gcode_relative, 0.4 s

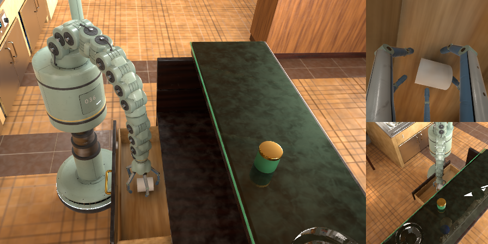R 460 -23 584, 0 0 -100, 99 14 0, 125, tips 0 -66 192, 63 -20 191, 43 59 191, -39 54 191, -63 -20 191. Camera 1088 -675 1885, -39 61 -69, 80 60 7

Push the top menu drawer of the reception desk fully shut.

G91 G1 X-0.2 Y-0.5 Z31.2 A0.0 B0.0 C0.0 S120.5
M100 (middle) -2.4 -3.5 0.0
